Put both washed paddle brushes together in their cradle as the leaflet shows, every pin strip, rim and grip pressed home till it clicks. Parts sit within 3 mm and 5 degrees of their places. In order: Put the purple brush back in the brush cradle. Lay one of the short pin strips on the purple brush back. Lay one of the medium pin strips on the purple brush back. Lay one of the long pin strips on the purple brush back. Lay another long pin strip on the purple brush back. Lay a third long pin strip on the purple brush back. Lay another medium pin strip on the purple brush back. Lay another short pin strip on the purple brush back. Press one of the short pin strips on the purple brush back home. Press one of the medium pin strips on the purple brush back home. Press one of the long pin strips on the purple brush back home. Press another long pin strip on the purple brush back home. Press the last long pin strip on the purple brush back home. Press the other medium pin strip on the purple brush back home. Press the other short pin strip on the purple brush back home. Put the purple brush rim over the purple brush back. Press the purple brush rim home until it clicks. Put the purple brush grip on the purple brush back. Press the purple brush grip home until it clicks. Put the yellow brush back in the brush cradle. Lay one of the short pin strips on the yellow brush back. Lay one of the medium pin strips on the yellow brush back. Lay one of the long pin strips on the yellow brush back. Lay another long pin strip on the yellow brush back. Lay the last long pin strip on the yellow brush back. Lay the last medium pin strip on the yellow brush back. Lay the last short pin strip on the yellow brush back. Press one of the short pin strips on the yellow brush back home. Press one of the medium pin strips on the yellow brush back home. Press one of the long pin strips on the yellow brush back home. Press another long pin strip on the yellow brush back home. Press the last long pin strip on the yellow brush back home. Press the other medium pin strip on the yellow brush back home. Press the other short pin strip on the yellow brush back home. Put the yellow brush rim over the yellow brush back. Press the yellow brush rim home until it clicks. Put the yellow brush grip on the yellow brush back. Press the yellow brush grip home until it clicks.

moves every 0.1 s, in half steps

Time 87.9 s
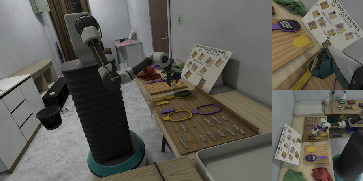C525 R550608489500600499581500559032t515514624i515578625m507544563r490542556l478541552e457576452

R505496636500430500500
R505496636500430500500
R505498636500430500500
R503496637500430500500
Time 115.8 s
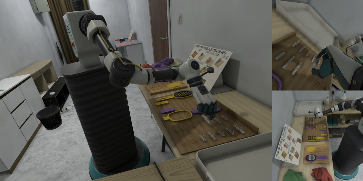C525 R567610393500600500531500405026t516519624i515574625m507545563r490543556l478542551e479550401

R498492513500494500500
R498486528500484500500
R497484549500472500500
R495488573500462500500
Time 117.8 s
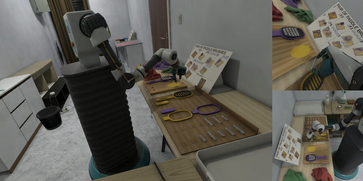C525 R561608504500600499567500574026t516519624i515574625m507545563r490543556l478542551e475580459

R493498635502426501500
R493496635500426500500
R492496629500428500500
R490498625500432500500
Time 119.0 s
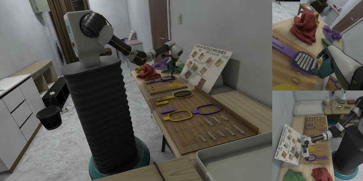C525 R558613553500600499479501598026t516519624i515574625m507545563r490543556l478542551e495559497

hold
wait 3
R498498499
R497498498
hold
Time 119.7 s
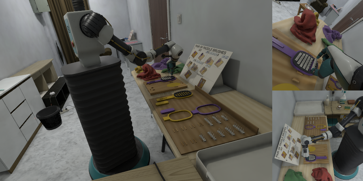C525 R558613553500600500479500598026t516519624i515574625m507545563r490543556l478542551e495559497

R497496500
hold
hold
R499504502500502500500
R500510500501504498500
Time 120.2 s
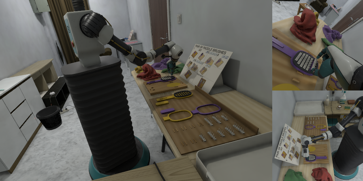C525 R558614553500600500480500598026t516519624i515574625m507545563r490543556l478542551e495559497

R501514498
R498514499
hold
R497500500
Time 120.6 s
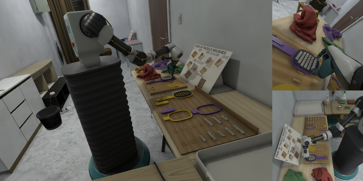C525 R559617553501600500481500598026t516519624i515574625m507545563r490543556l478542551e495559497

R497498500
hold
hold
Rt500514498
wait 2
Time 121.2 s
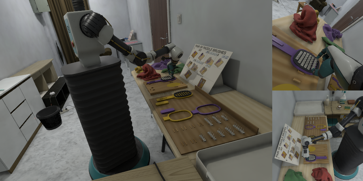C525 R559617553501600500481500598026t515519624i515574625m507545563r490543556l478542551e495559497

R499502502
R499506502
R499508502
R497506500
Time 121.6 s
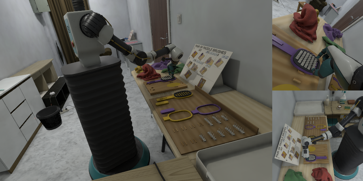C525 R559618553501600500481500598026t515519624i515574625m507545563r490543556l478542551e495559497

hold
hold
hold
hold
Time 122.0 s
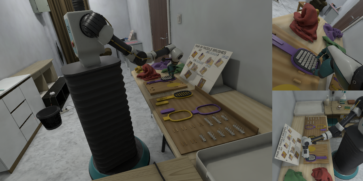C525 R559619553501600500481500598026t515519624i515574625m507545563r490543556l478542551e495559497

R497498500t501508499i501493499
R497500500t499500500i500499500
Rt500498500i500502500
Rt500496500i500504500
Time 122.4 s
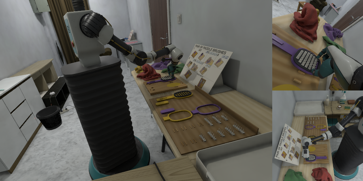C525 R559619553501600500481500598028t515517624i515576625m507545563r490543556l478542551e495559497

Rt500494500i500506500m500499503r500499502l500499501
Rm500499507r500498506l501497503
Rt500498500m500498507r500499504l500499504
R497488500m500500506r500499503l500499503
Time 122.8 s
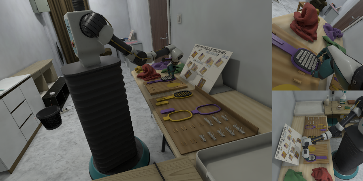C525 R559619553501600500481500598035t515512624i515581625m507543569r490541560l478540554e495559497

R497474500m500500505r500499505l500501504
R499458492500504500500l501499504
R500446476500514500500r500500504l501499504
R503450443500530500500t500505500i499495500m499500501r500500502
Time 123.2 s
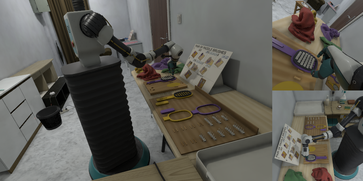C525 R559611549501600500488500599035t515512624i515581625m507543574r490540565l479539559e493562495

R507466407500550500500
R511482378500564500500t500501500i500499500m500500501
R513492364500572500500t501505500i501495500m500500499r500500499
R513496360499574502500t500499500i500499500m500501500r499500500
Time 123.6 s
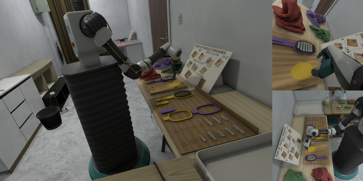C525 R562608528501600500527500596029t515516624i515578625m506543574r490540566l479539559e484574478

R513498360499574502500t500505499i500494499m500500499r500500499
R514498358500576500500t500499500i500501500m500500501r500500501
R513498360500576500500i500501500
R513498360500576500500
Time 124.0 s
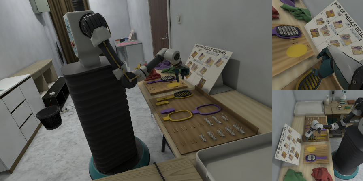C525 R565608495500600500577500564027t515517624i515576625m506543574r490540566l479539559e477579454

R513496360500574500500
R514496358500576500500
R515496361500576500500
R513498360497576500500
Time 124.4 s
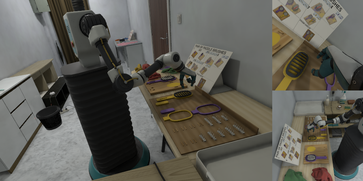C525 R568608469500600500598500522028t515517624i515576625m506543574r490540566l479539559e473575431

R514498363497574500500
R513498360500576500500
R514498358500576500500
R514498358500578500500
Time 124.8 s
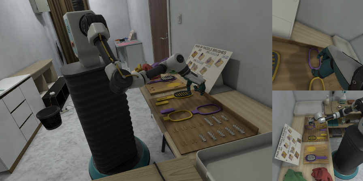C525 R572608440500600500595500470028t515517624i515576625m506543574r490540566l479539559e474565414

R516498359498576499500
R515498361497576500500
R513498360499576502500
R514500363500574500500
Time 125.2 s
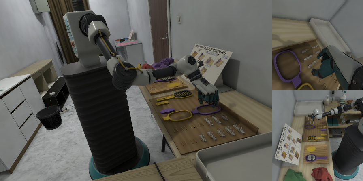C525 R575608411500600500566500425028t515517624i515576625m506543574r490540566l479539559e480556407

R514506366500572500500
R512518383499564502500
R507532407499552502500
R503544443497534500500
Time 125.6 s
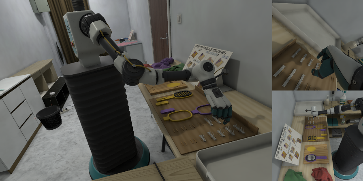C525 R578611386500600501527501404028t515517624i515576625m506543574r490540566l479539559e489555413

R500546473498518499500
R499540494500508500500
R498526503
R497512505
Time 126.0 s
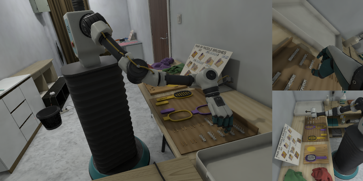C525 R579620382500600501518501402028t515517624i515576625m506543574r490540566l479539559e494557420

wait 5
R498496503
hold
hold
hold
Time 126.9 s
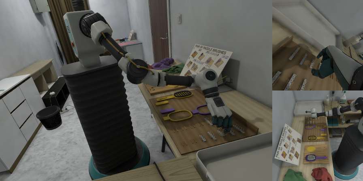C525 R579620382500600500518500402028t515517624i515576625m506543574r490540566l479539559e494558421

R502504501
R503514500
R502520501
R500518503
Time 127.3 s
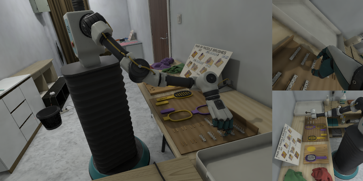C525 R579623382500600500518501402028t515517624i515576625m506543574r490540566l479539559e496558424

R498510503
R496500502498500499500
hold
hold
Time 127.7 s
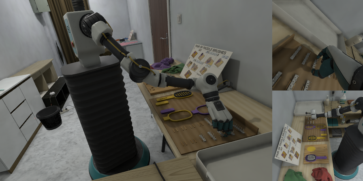C525 R579625382500600500518500402028t515517624i515576625m506543574r490540566l479539559e496558425

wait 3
Rt500505500i500495500
R497496500
Rt500505500
Rt500504500i500496500
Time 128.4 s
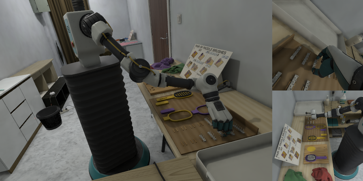C525 R579625382500600500518500402021t515521624i515572625m506543574r490540566l479539559e497558425

R498496503t500504500i500496500
Rt500504500i500496500
Rt500501500i500499500
Rt500506499i500494499m500500499r500500499l500500499
Rt500511497i501489497m500500497r500500497l500500497
Rt501514496i502486496l501500497
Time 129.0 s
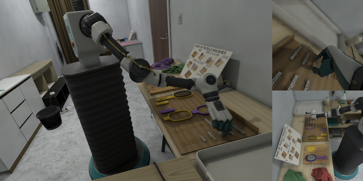C525 R580625382500600500519500402017t515525624i515569625m506543573r490540565l479539558e497558425

Rm500500497r500500497
Rt502514497i502486497m500500497r500500497l501501497
Rt501514497m500500497r500500497
Rm500500497r500500497
